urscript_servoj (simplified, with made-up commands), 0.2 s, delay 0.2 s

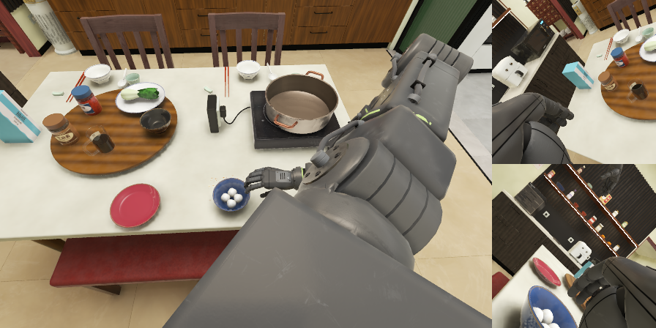R joints 26 92 -105 111 63 53 -15, 274 -341 98, 50 30 -81, 65 48 58, 42, tips 13 12 105, 18 66 106, 3 67 105, -10 67 102, -24 69 92. L joints 124 14 -111 88 -92 69 -105, 570 -11 445, 0 0 -100, -100 0 0, 81, tips 13 10 103, 18 -89 104, 3 -90 105, -11 -90 102, -24 -88 86. Torso joints 777. Camera 97 -61 688, 36 -47 -81, -80 -60 0
right: servoj([0.4542, 1.5986, -1.8284, 1.9315, 1.1019, 0.9312, -0.2603])
right: rq_move(123)
right: set_thumb([0.013, 0.012, 0.105])
right: set_index([0.018, 0.066, 0.106])
right: set_middle([0.003, 0.067, 0.105])
right: set_ring([-0.010, 0.067, 0.102])
right: set_little([-0.024, 0.069, 0.092])
left: servoj([2.1688, 0.2418, -1.9322, 1.5341, -1.6058, 1.1975, -1.8339])
left: rq_move(0)
left: set_thumb([0.013, 0.010, 0.103])
left: set_index([0.018, -0.089, 0.104])
left: set_middle([0.003, -0.090, 0.105])
left: set_ring([-0.011, -0.090, 0.102])
left: set_little([-0.024, -0.088, 0.086])
set_torso([0.777])

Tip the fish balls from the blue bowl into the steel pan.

right: servoj([0.4505, 1.5595, -1.8293, 1.9004, 1.1166, 0.9349, -0.2716])
right: rq_move(157)
right: set_thumb([0.013, 0.017, 0.105])
right: set_index([0.018, 0.060, 0.106])
right: set_middle([0.003, 0.062, 0.105])
right: set_ring([-0.010, 0.062, 0.102])
right: set_little([-0.024, 0.065, 0.092])
